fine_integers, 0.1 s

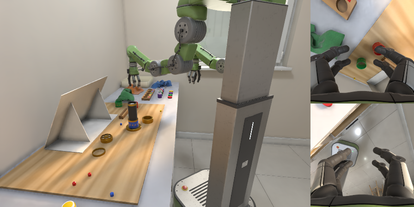R 471 -194 950, 0 0 -100, 31 -95 0, 52, tips 18 -34 146, 18 34 147, -18 34 147, -18 -34 147. L 593 295 949, 0 1 -100, -100 3 0, 57, tips 18 36 137, 18 -37 136, -18 -37 137, -18 37 136. Base. Camera -583 755 1260, 83 -45 -34, -48 -87 -2
47117,-19413,95013,-31012,-4989,-15,5204,1821,-3387,14632,1842,3416,14692,-1842,3363,14680,-1842,-3397,14673,59303,29484,94850,-21843,22536,69,5716,1830,3630,13661,1842,-3686,13632,-1842,-3653,13662,-1842,3666,13610,0,0,0

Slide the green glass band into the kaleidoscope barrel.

47213,-19450,94955,-31007,-4989,-19,5187,1825,-3377,14627,1842,3408,14650,-1842,3410,14635,-1842,-3441,14634,59422,32885,93757,-22044,22351,83,5664,1831,3598,13594,1842,-3617,13558,-1842,-3645,13671,-1842,3572,13570,1,0,-3
